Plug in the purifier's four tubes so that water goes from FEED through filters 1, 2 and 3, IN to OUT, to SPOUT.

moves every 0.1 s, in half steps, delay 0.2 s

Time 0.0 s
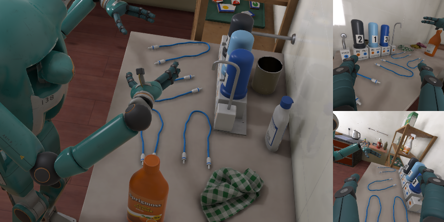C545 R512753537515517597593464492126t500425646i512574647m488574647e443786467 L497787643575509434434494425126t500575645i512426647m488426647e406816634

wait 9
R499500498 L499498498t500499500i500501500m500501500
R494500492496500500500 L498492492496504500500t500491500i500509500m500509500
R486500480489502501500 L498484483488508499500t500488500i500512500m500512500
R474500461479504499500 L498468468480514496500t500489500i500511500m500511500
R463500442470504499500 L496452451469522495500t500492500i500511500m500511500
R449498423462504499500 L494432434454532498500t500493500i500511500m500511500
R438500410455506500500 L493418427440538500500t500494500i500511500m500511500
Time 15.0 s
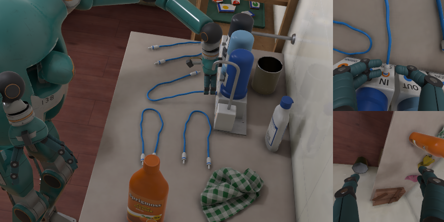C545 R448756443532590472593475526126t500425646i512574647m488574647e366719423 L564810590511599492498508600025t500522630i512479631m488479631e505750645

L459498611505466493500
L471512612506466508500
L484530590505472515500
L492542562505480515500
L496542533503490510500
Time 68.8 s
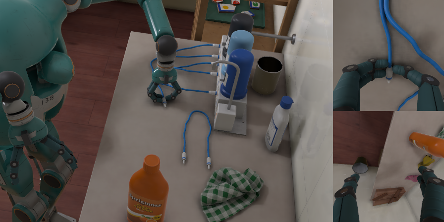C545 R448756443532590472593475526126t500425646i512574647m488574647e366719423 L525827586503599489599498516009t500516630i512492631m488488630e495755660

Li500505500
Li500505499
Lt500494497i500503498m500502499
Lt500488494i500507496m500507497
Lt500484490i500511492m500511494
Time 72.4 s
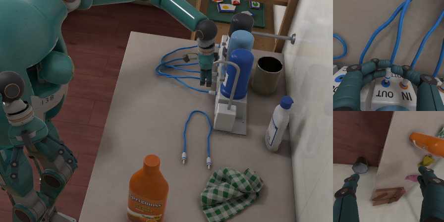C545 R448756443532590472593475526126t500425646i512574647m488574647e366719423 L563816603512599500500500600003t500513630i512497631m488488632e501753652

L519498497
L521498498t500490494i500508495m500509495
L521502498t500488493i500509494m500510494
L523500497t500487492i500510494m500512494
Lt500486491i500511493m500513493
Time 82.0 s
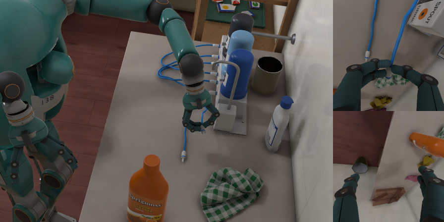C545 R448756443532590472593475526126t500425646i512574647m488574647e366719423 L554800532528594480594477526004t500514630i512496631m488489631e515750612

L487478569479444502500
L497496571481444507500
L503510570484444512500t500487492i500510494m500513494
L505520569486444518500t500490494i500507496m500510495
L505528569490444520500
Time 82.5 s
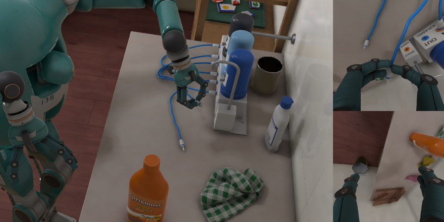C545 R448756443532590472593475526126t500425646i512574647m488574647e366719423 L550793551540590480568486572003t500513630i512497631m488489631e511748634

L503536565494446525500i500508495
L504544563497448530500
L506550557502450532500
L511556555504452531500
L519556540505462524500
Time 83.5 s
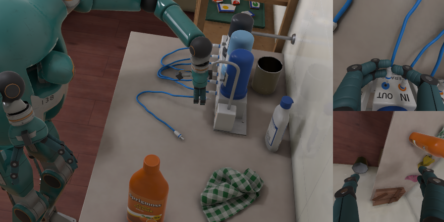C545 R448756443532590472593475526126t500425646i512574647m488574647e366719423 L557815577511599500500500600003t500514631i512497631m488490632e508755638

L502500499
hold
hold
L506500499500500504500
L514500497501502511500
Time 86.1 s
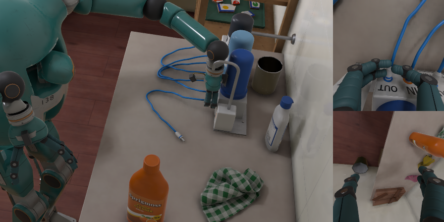C545 R448756443532590472593475526126t500425646i512574647m488574647e366719423 L565816576503600501501499600003t500514631i512498630m488490632e511756628

L503500501t500505498i500485500m500492498
L502500499t500506499i500484501m500491499
Lt500507500i500488501m500492500
Lt500503500i500495500m500496500
Li500499500m500499500
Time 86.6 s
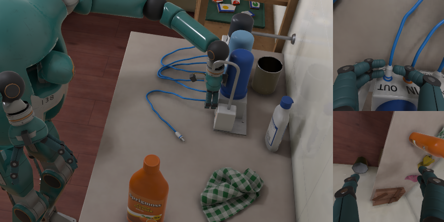C545 R448756443532590472593475526126t500425646i512574647m488574647e366719423 L566816576503600501501499600018t500518629i512484631m488483630e511756628

hold
Lt500499500
L498498501t500502500i500498500m500498500
L496490502e502488504
L493478499500502500500
L480460487497514495500
L465454475497528488500
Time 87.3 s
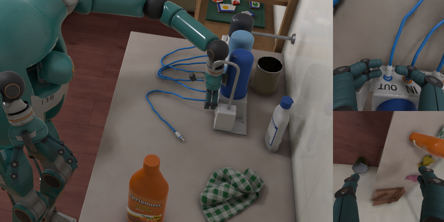C545 R448756443532590472593475526126t500425646i512574647m488574647e366719423 L565814576503600501501499600025t500522629i512480631m488479630e511755628

L454462456495544480500
L447480441494558474500
L441492431497566479500
L442498426502570486500
L443506425507570496500
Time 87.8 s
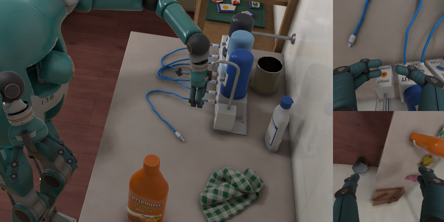C545 R448756443532590472593475526126t500425646i512574647m488574647e366719423 L554806565518598493538500593026t500522629i512479631m488479630e510752635

L445516429511568508500
L454530438511558513500
L465542452505546511500
L481540474504526507500
L494530492
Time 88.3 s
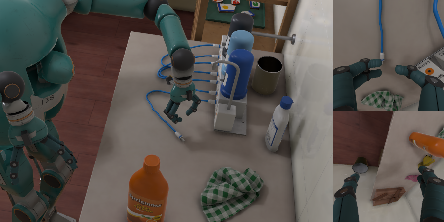C545 R448756443532590472593475526126t500425646i512574647m488574647e366719423 L540810547510599490583497555026t500522629i512479631m488479630e512755625

L500516500
hold
hold
hold
L500506500
L498516501
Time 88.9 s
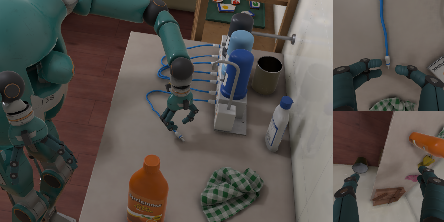C545 R448756443532590472593475526126t500425646i512574647m488574647e366719423 L538816545507599491587498549026t500522629i512479631m488479630e512758621

L496532500
L496542500500498500500
L497540499
L500530500
L500522500
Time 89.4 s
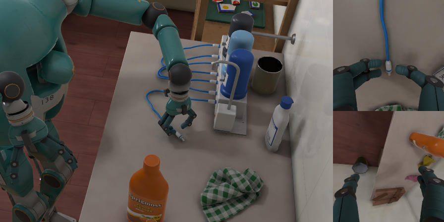C545 R448756443532590472593475526126t500425646i512574647m488574647e366719423 L538823545507599491587498550026t500522629i512479631m488479630e511761621

L498516501
hold
L500502500
hold
hold
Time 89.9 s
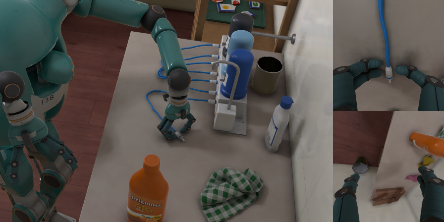C545 R448756443532590472593475526126t500425646i512574647m488574647e366719423 L538827545507599491587498550026t500522629i512479630m488479630e511764621

L500502500t500494500i500505500m500505500
L502502499
Li500505500m500505500
Lt500497500i500504500m500505500
L500500500i500504500m500505500
Lt500498500i500504500m500505500
Lt500497500i500504500m500505500
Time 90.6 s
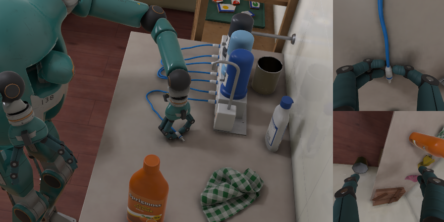C545 R448756443532590472593475526126t500425646i512574647m488574647e366719423 L538828545507599491587498550015t500516629i512485630m488485630e511764621

Lt500496500i500504500m500505500
Lt500501500i500504500m500499500
Li500505500m500499500
Li500505500
Li500505500
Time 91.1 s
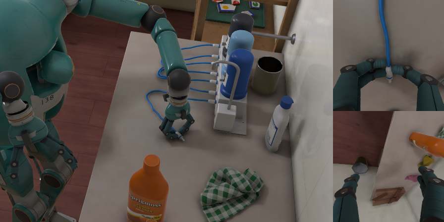C545 R448756443532590472593475526126t500425646i512574647m488574647e366719423 L538827545507599491587498550008t500514630i512489631m488489631e511764621

Li500505500
Li500505500
Li500506500
Lt500496498i500502498m500503498
Lt500489495i500506495m500508496
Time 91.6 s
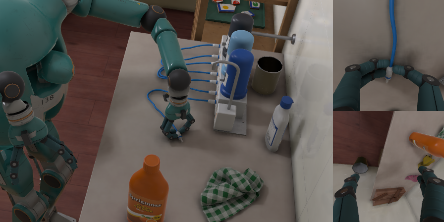C545 R448756443532590472593475526126t500425646i512574647m488574647e366719423 L538827545507599491587498550008t500517630i512495631m488488631e511764621

L500500500t500484491i500510492m500512493
L500490500t500485491
L501474502500498500500t500490494i500509495m500509495
L504452505502488499500t500493497i500506497m500507497
L508434512507476496500e513460498
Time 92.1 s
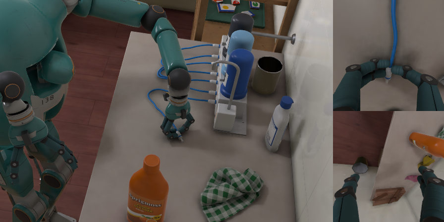C545 R448756443532590472593475526126t500425646i512574647m488574647e366719423 L538826545507599491587498550004t500513629i512496630m488489630e511764621

L514428520513460496500
L517432525517448494500t500492495i500508495m500508496
L520446528520442490500t500490494m500510495
L521464530521440488500t500491495m500509496
L520486528522440487500t500492496i500507496m500508496
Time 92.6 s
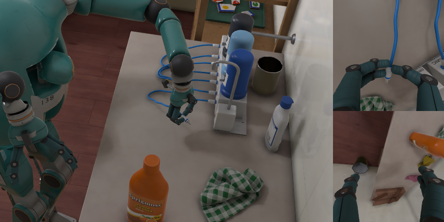C545 R448756443532590472593475526126t500425646i512574647m488574647e366719423 L541811549512599502569490571004t500513629i512496631m488489631e513755619

L522504527522442487500e507484463
L524524526523444484500e506482457
L528534524525446483500e503484452
L537540520523454484500e500498446
L545538514517466485500e497510448
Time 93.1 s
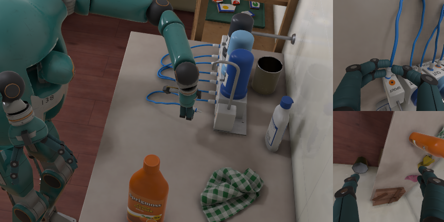C545 R448756443532590472593475526126t500425646i512574647m488574647e366719423 L547809558516593533515465592004t500514629i512496631m488489631e515750611

L539528507509482491500i500508496
L528514502t500490494i500509495m500510495
L513508500i500508495m500509495
Lt500492496i500507496m500508496
hold
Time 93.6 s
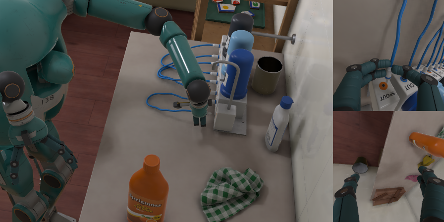C545 R448756443532590472593475526126t500425646i512574647m488574647e366719423 L556816561515588546492455589004t500514629i512496631m488489631e514751599

L500500500
L502500499
L508500498501504502500
L513500496501508502500
L518500496501506502500
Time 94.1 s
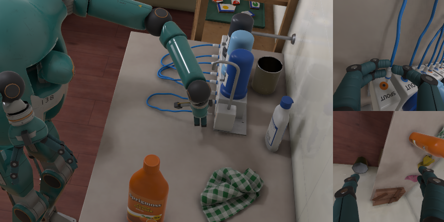C545 R448756443532590472593475526126t500425646i512574647m488574647e366719423 L557816560515588545493455589004t500514630i512496631m488489631e514751599

L519500497
L517500498
L517500498500502500500
L519500497
L521498498t500490494i500508495m500509495
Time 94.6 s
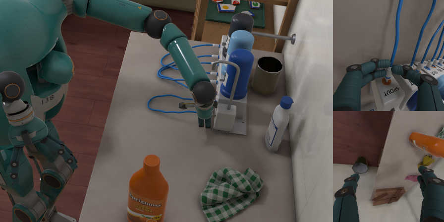C545 R448756443532590472593475526126t500425646i512574647m488574647e366719423 L561817560515588545497455589004t500514630i512496631m488489631e514751596

L521498498t500488493i500509494m500510494
L521498498t500487492i500510493m500511493
L518500500t500485491i500511493m500513493
Lt500484490i500512492m500514492
Lt500483489i500513491m500514491
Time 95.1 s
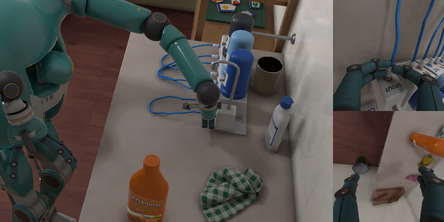C545 R448756443532590472593475526126t500425646i512574647m488574647e366719423 L564817559515588545498454589004t500514630i512497631m488489631e513751592

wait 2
L509500500
L504500500
L500500500
L498500501
hold
